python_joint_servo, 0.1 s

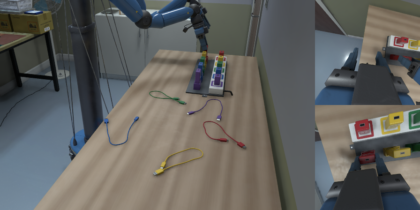R joints -40 38 63 -14 -84 39, 600 149 957, 37 0 -93, 1 -100 0, 45. L joints 18 13 112 10 -91 -15, 590 340 1034, 57 0 -82, 0 -100 0, 55. Torso joints 745. Base. Camera 726 -1571 1478, -21 85 -48, 97 24 0
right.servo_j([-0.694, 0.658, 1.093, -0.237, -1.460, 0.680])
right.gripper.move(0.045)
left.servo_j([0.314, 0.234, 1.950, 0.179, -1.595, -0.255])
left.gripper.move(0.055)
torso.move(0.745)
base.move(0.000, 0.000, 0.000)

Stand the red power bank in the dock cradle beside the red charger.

right.servo_j([-0.694, 0.657, 1.068, -0.237, -1.435, 0.686])
right.gripper.move(0.035)
